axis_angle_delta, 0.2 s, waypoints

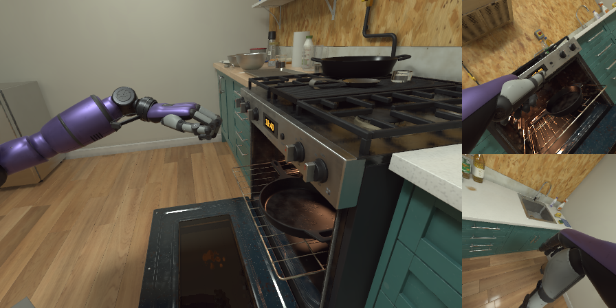R 720 117 844, 0 0 -100, 100 0 0, 168, tips 26 -18 216, 37 182 218, 7 183 219, -22 184 213, -49 181 180. L 265 846 400, 49 22 -85, -76 -38 -53, 0, tips 113 -167 139, 39 -105 158, 8 -108 166, -22 -100 158, -52 -91 136. Camera 795 250 748, -52 74 -43, 83 55 -5

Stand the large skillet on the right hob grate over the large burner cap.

right position: 0.0 0.0 0.0; rotation: 0.52 -0.85 -0.09 0.1
left position: 0.1 2.0 -5.1; rotation: 0.24 -0.57 0.79 5.7; thumb: 0.0 0.0 0.0; index: 0.0 0.0 0.0; middle: 0.0 0.0 0.0; ring: 0.0 0.0 0.0; little: 0.0 0.0 0.0
